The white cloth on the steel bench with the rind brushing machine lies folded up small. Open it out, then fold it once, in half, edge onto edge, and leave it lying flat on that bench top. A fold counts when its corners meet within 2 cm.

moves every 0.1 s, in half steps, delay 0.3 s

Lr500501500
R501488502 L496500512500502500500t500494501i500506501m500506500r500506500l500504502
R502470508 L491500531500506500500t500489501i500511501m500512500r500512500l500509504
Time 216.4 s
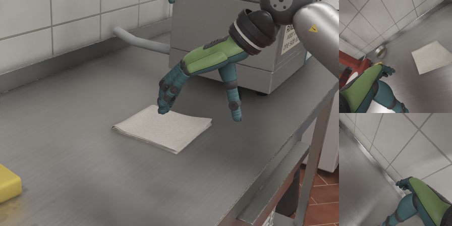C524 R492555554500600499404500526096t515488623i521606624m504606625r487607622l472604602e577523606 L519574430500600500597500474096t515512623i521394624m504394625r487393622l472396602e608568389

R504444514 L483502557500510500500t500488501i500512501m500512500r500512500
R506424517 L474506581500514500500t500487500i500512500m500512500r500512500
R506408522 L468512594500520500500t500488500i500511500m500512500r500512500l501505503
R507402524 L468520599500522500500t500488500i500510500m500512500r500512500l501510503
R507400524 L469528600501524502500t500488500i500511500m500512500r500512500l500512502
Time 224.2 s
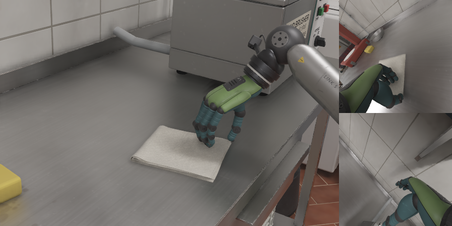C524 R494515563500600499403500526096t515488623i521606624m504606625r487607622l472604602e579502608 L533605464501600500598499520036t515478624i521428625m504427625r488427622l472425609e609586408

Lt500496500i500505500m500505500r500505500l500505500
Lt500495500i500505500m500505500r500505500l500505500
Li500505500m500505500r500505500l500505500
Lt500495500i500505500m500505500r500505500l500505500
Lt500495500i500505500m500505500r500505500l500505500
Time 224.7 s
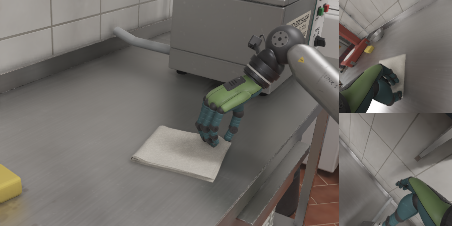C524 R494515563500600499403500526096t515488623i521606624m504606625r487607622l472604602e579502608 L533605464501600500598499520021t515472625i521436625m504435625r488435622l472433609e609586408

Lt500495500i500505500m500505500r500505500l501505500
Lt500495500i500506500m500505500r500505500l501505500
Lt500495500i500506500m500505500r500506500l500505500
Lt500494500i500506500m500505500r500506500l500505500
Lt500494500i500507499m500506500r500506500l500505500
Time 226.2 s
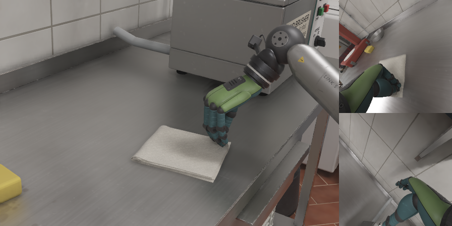C524 R494515563500600499403500526096t515488623i521606624m504606625r487607622l472604602e579502608 L533604464501600500598499520000t513456625i522451625m504452626r488453622l472451609e609586408

L489470502
L488466503
L490470503r500501500
L494480501
hold
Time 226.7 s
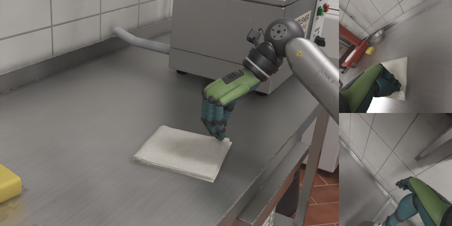C524 R494515563500600499403500526096t515488623i521606624m504606625r487607622l472604602e579502608 L532600465501600500598499520000t514456625i522451625m504452626r488453622l472451609e607586409

Lt501500499i499498500m500498499r500496500l500496500
L500500500
Le497496495
Lm500499500
hold
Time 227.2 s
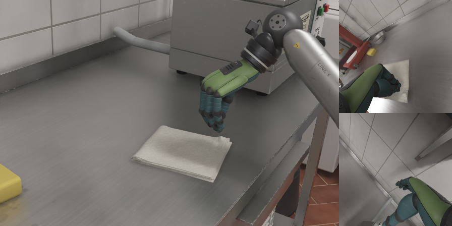C524 R494515563500600499403500526096t515488623i521606624m504606625r487607622l472604602e579502608 L531597465501600500598499520000t514458625i522451625m504451625r488451622l472449609e603586410

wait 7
Lt501497499
hold
Lm500501500
Li501497501
hold
Lt501498499
Lt501498499
hold
Lt501497499i500499500
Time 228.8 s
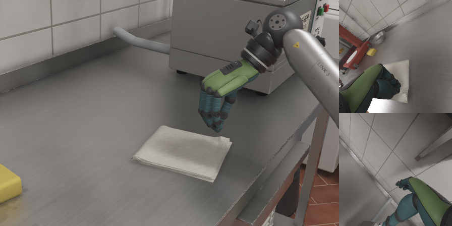C524 R494515563500600499403500526096t515488623i521606624m504606625r487607622l472604602e579502608 L531597465501600500598499520000t513459625i522450625m504450625r487449622l472447609e603586409

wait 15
Lt501497499
hold
hold
hold
hold
hold
hold
hold
hold
hold
hold
Li501497501
hold
hold
Li500498500
Lt501497499
hold
hold
L503510498i501497501
L508520498t501501500i501493501m500496500r500496500l500496501
L508522498t501513501i502483502m500485502r499486501l499486501
L508520498t500522500i501474501m500477500r500481501l500478500
L504512500t500521500i500479499r500480500l501485500
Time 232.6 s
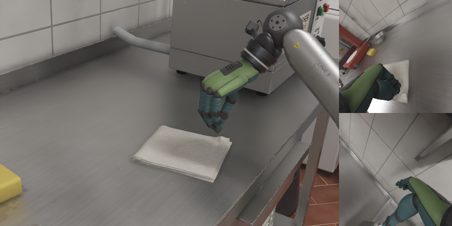C524 R494515563500600499403500526096t515488623i521606624m504606625r487607622l472604602e579502608 L531598465501600500598499520000t513459624i522451625m504450625r487449622l472447609e603586409

Lt500512499i499488498m500489499r501488499l501492499
L500500500i499496499l501495499
L500502500t501501500
L500506500i499500500
L500512500l500499500
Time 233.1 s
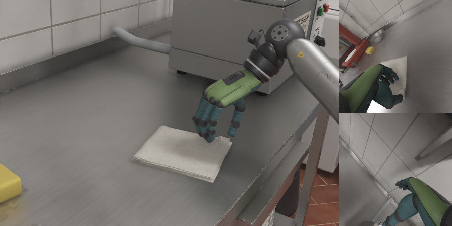C524 R494515563500600499403500526096t515488623i521606624m504606625r487607622l472604602e579502608 L532602464501600500598499520041t514481624i523425626m504427625r487426622l472427610e607586408

L500514500t501499500i499501500
L500512500
hold
L500502500
Lt500497500i500504500m500503500r500503500l500502500
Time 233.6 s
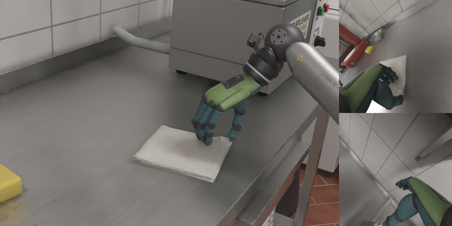C524 R494515563500600499403500526096t515488623i521606624m504606625r487607622l472604602e579502608 L532604464501600500598499520043t515482624i521424626m504425625r488425622l473423609e608586408

Lt500495500i500506500m500505500r500505500l500505500
Li500506500m500505500r500506500
Lt500496500i500506500m500505500r500506500l500505500
Lt500496500i500506500m500505500r500506500l500505500
Lt500496500i500506500m500505500r500506500l500505500
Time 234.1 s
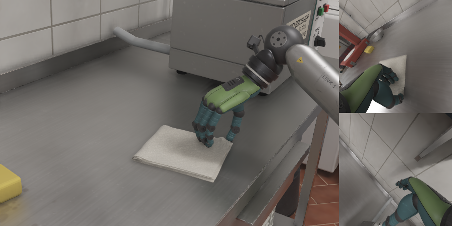C524 R494515563500600499403500526096t515488623i521606624m504606625r487607622l472604602e579502608 L532605464501600500598499520035t515479624i521429626m504429625r488428622l473426609e609586408

Lt500496500i500506500m500505500r500506500l500505500
Lt500496500i500507500m500505500r500506500l500505500
Lt500495500i500507500m500505500r500506500l500505500
Lt500495500i500507500m500506500r500506500l500505500
Lt500495500i500507499m500506500r500506500l500505500
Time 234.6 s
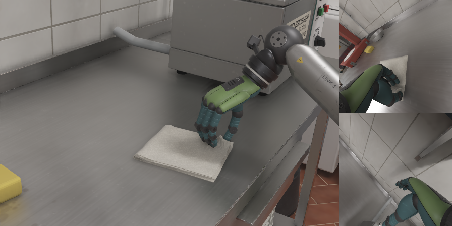C524 R494515563500600499403500526096t515488623i521606624m504606625r487607622l472604602e579502608 L532605464501600500598499520021t515473624i521438626m504436625r488438622l472434609e609586408

Lt500495500i500508499m500506500r500506500l500505500
Lt500495500i500507499m500506500r500506499l500505500
Lt500494500i500506499m500506500r500506499l500505500
Lt500494500m500506500r500505500l500506500
Lt500493499m500506499l500506500
